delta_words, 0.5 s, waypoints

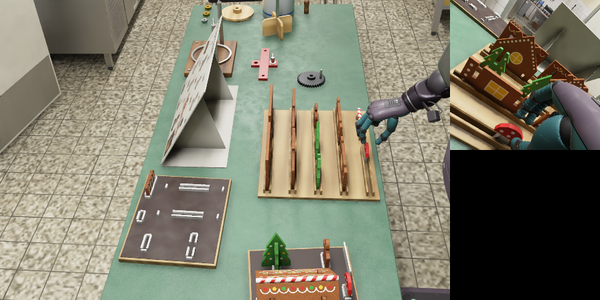R 344 971 1169, -24 97 2, -96 -24 10, 26, tips 15 26 124, 24 67 125, 6 67 125, -10 40 66, -21 39 59. Base. Camera 1058, -4 64 76, 100 6 0

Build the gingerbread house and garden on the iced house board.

R left 4 down 13 close 10t500505500i500494500m500495500r500500500l500500500 B500500500
